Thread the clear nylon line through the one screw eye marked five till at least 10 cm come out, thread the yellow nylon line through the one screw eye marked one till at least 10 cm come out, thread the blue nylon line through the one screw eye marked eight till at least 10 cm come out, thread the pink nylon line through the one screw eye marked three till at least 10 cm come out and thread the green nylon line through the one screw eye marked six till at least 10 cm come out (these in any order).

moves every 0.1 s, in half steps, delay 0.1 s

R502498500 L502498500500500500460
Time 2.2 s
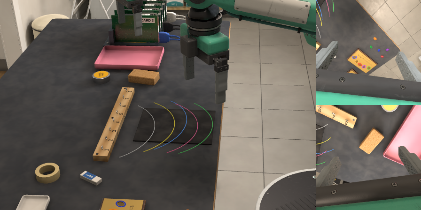C531 R474653624500600500455500589110e518610706 L519633490501600500545499411110e607590460

R503496503497500497500 L499504512500496500460
R504492509491500494500 L497514530500488500460
R503490515486500490500 L492524552500480500460
R504488519482502488500 L486532567500476500460
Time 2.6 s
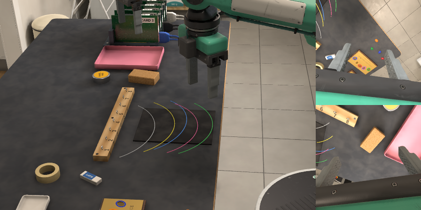C531 R474652625503600495455506589110e519610707 L519635494501600500550499414054e605591461

R503486521479502485500 L483538578500474500472
R503484523479500485500 L482544584501472502500
R502484525479500485500 L482548586501472502500e453512534
R504482526479502485500 L482550584502472500500e449512539
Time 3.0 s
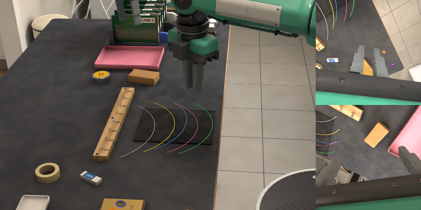C531 R474649630514597480457524587110e523612713 L514645512500600500567499425016e597593466

R504482526479502485500 L482550584500472500500e449514543
R504482526479500485500 L482554582500472500500
R502482525479500485500 L483558580502472500500
R502482525479502485500 L483560578501470502500
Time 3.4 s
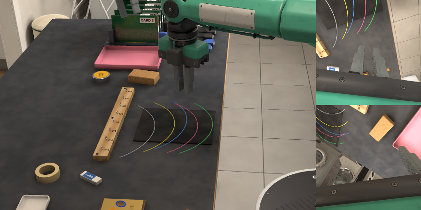C531 R474646636525590465461543582110e527614718 L510657530501600499581499441016e587596475

R504482526479502485500 L484562576501470502500
R504480526479500485500 L487564573502472500500
R502480525479500485500 L488570569500472500500
R503482523479502485500 L487576563500472502500
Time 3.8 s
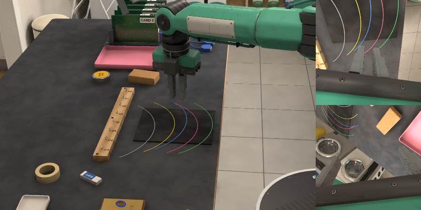C531 R474642641534580451468560574110e530616722 L506671547501600500592499461016e577602485

R504484519482502488500 L489578553501472502500
R503486513486500490500 L493578539502472500500e475540537
R505490505489500493500 L498568524500476500500
R503496503 L499554512500480502500
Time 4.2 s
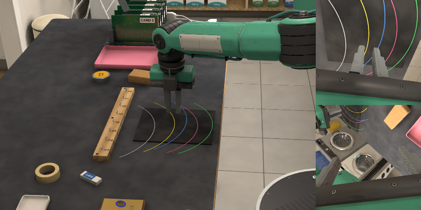C531 R474640645541570441474571565110e532617724 L504688557501600500598499481016e571611494

L501532504501488502500
L504512501
L502500499500498500500
hold
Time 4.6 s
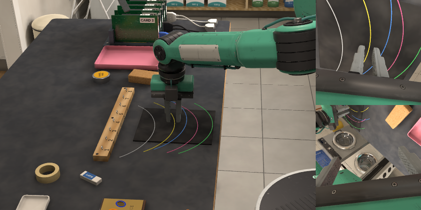C531 R475640646541568440475572565110e533617724 L504695558500600500599500488016e569615496

hold
hold
hold
R505496495 L504496499
R507494496 L506494499
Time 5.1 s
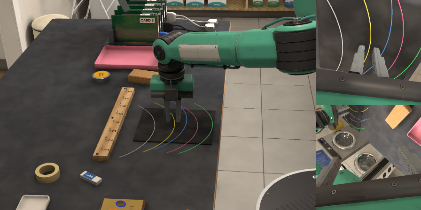C531 R475640646541568440475572565110e533617724 L504694558500600500599500489016e569615496

L504496499
hold
R502498500 L502498499
L502500499
L505512497
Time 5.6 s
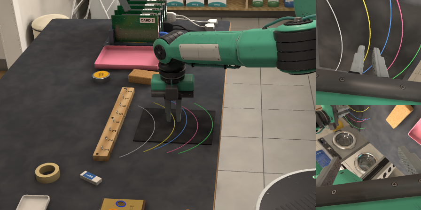C531 R475639645541569440475572565110e533617725 L504694558500600500599500489016e569614496

L505526497500502500500
L505526497
L504520499500502502500
hold
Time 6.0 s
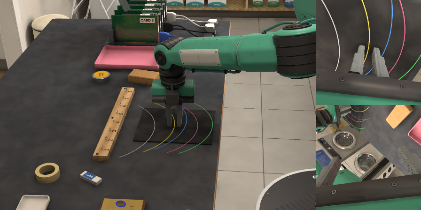C531 R475639645541569440475572565110e533617725 L504699558500600500599500488016e569617496

hold
hold
L502504499
R502498499 L502500499500500500485
hold
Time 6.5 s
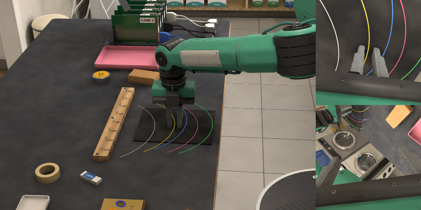C531 R475639645541569440475572565110e533617724 L504699558500600500599500488016e569617496

hold
hold
hold
hold
L501488494511498498500
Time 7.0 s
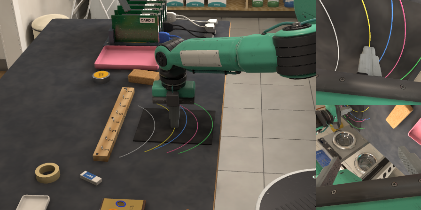C531 R475639645541569440475572565110e533617724 L504699558500600500599500488000e569617496

L501476488519494498500
L501470471516482500500
L503472460508470500500
L500476449506464501500
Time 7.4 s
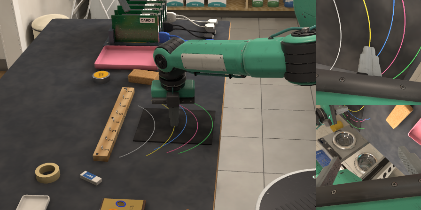C531 R475639645541569440475572565110e533617724 L504695554500600510600500497000e572617490

L497482442506464501500
L498488438506464501500
L498490438506464501500
L496494437504464501500
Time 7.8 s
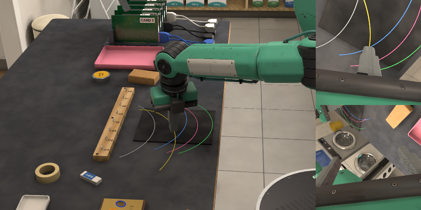C531 R475639645541568440475572565110e533617725 L503691541496599513597501525000e578616481

L494496439502464500500
L494500439500464500500
L492500438498464500500e511492488
Re495498495 L489502442499464498500
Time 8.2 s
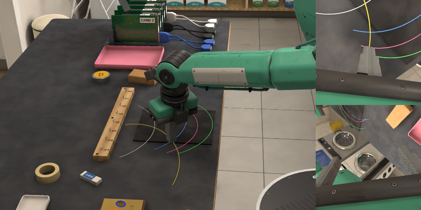C531 R475639645541569440475572565110e533617725 L501691528492599513587500550000e583615475

L485502449497466497500
L484504463497470497500
L484504480497476497500
L490500489
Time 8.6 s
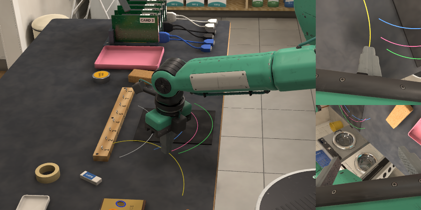C531 R475639645541569440475572565110e533617725 L498692519492599509572499569000e584614474

L499498496498496500500
L504498499
hold
hold
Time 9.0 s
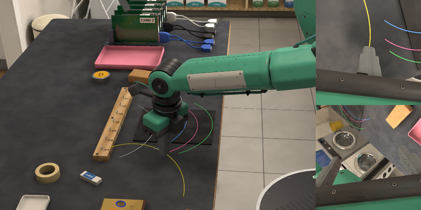C531 R475639645541569440475572565110e533617725 L497692518492599508569500572000e583614475

hold
L492498500
L482498500
L483498502
L487498501
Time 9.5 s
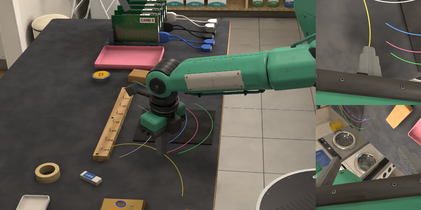C531 R475639645541569440475572565110e533617725 L494692518492599508570500572000e582614477

L489496502
L490498500
L484502498
L479506495500498502500
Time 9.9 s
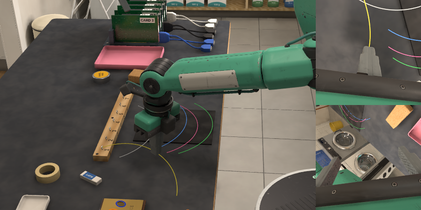C531 R475639645541569440475572565110e533617725 L491692518492599508570500572000e580615479

L472506495
L466506498500496502500
L459506500499496504500
L456506502499496506500
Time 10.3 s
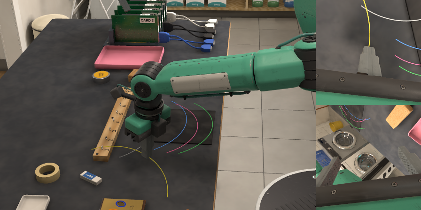C531 R475639645541569440475572565110e533617725 L485694518492599507568500573000e576618485

L455506506501496506500
L457504508501496506500
L456502510499496506500
L456500512499496506500
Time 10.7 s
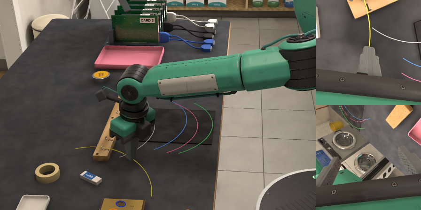C531 R475639645541569440475572565110e533617725 L474695519488599507566502575000e570622494

L457494516499496506500
L461490517498494508500
L470492515
L481496512501498506500
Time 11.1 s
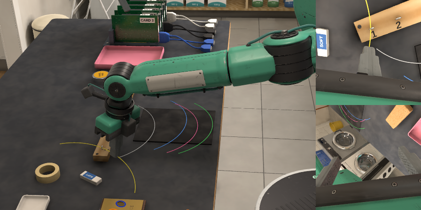C531 R475639645541569440475572565110e533617725 L464695523484598506563506577000e565625506

L492496506
hold
hold
L504498499
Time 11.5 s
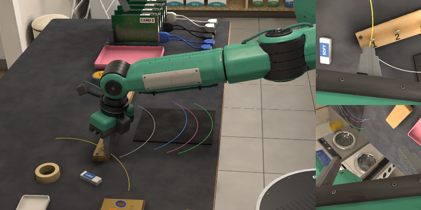C531 R475639645541569440475572565110e533617725 L461694524481598506562507578000e564626510

hold
hold
hold
hold
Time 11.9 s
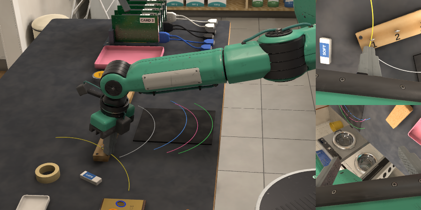C531 R475639645541569440475572565110e533617725 L461694525481598506563507578000e564626510

hold
L504498499500500500522
hold
hold
hold
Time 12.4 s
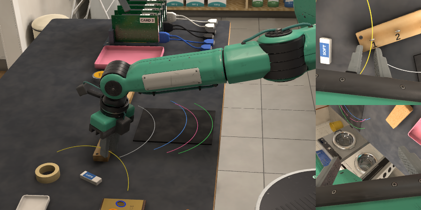C531 R475639645541569440475572565110e533617725 L461695524481598506563507578022e564626510

hold
hold
L507486504498508500493
L512476509497518497500
L521472517497526497500
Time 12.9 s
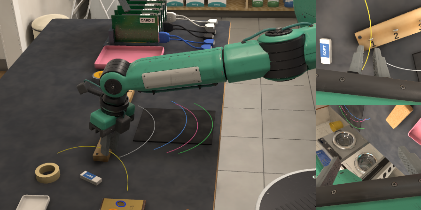C531 R475639645541569440475572565110e533617725 L462693525482598506566507575015e564625510

L531474526497530497500
L538478532495532495500
L541484536495534495500
L540490540495534495500
